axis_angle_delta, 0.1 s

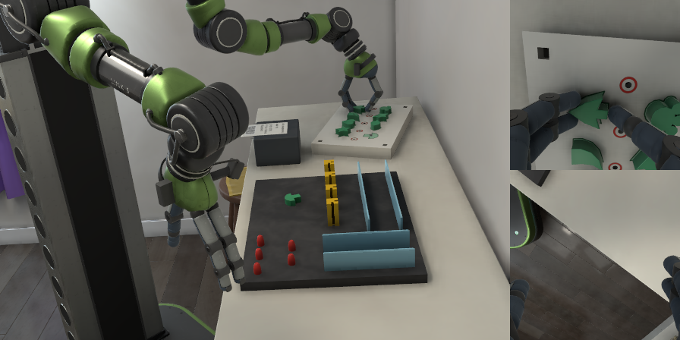R 665 -123 175, 0 0 -100, 100 0 0, 126, tips 0 -75 146, 12 74 147, -12 74 147. L 198 714 47, -3 -1 -100, 89 46 -3, 27, tips 0 21 144, 12 -22 146, -12 -23 146. Base. Camera 1334 -499 656, -73 53 -42, 63 77 -11

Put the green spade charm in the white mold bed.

right position: 0.0 0.0 0.0
left position: 0.1 -0.3 1.6; rotation: -0.08 0.08 -0.99 0.5; gripper: 3.1; thumb: 0.0 0.3 0.0; index: 0.0 -0.2 0.0; middle: 0.0 -0.2 0.0
base: 0.0 0.0 0.0
